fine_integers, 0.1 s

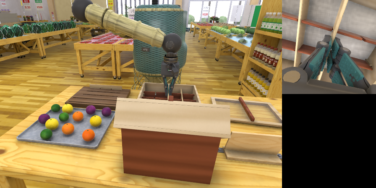R 556 288 70, 0 0 -100, 29 -96 -1, 4. Base. Camera 1325 509 423, -82 -40 -42, -44 90 0
55565,28795,7024,-31022,-4602,45,406,0,0,0

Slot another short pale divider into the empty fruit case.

55582,28788,5407,-31023,-4583,53,0,0,0,0
